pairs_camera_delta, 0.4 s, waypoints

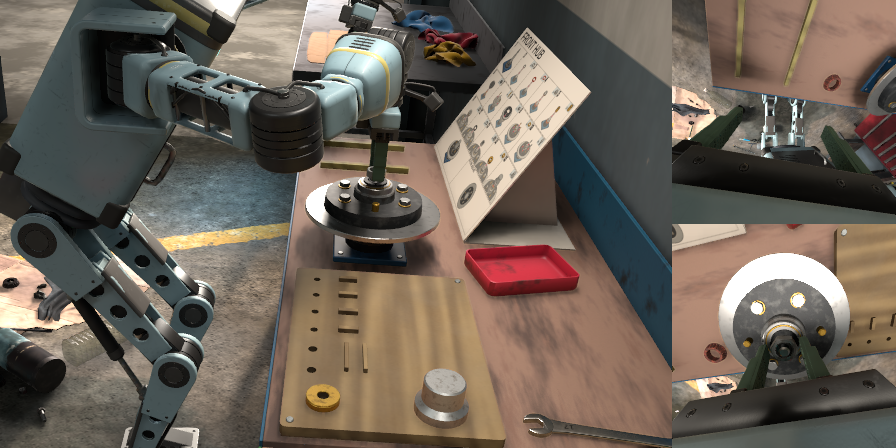R 72 -97 1361, -7 89 45, 5 45 -89, 42. L 25 -360 1721, -30 94 16, 8 19 -98, 110. Base. Camera 654, 7 -89 -45

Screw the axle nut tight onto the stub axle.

R: position x=+0 y=+0 z=+0 rotation rx=+1.1 ry=-13.8 rz=-6.9 | base forward=+0 left=+0 turn_left=+0.0
